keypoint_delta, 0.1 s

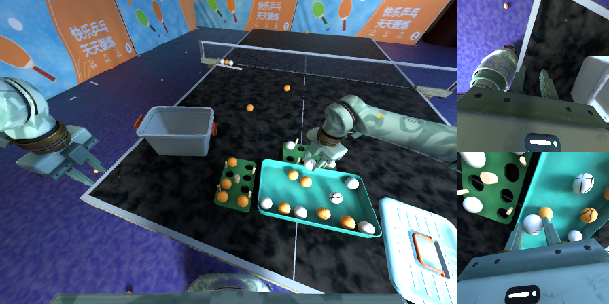R 294 442 319, 0 100 0, 40 0 -92, 38. L -348 340 208, 0 100 0, 22 0 97, 30. Base. Head 0 50. Camera 1299, 0 77 64, 100 0 0

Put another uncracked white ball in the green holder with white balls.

R517506548502499497498499505 L500500500500500500500500500 B500500500
